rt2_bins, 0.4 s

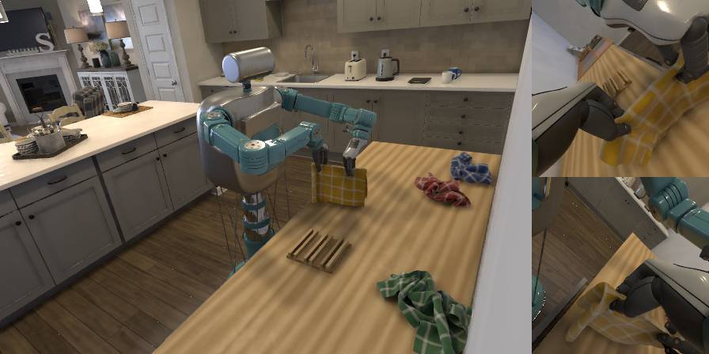R 372 25 1019, 0 0 -100, 1 100 0, 0, tips 14 36 124, 19 50 125, 4 50 126. L 506 24 1018, -1 0 -100, 2 100 0, 0, tips 13 -35 124, 21 -48 125, 4 -49 124. Base. Camera 985 -1141 1616, -56 71 -43, 81 57 -11

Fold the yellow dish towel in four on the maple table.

0 109 115 117 130 128 128 255 128 128 128 128 128 128 128 128 128 108 116 118 130 127 131 255 128 128 128 128 128 128 128 128 128 128 128 128
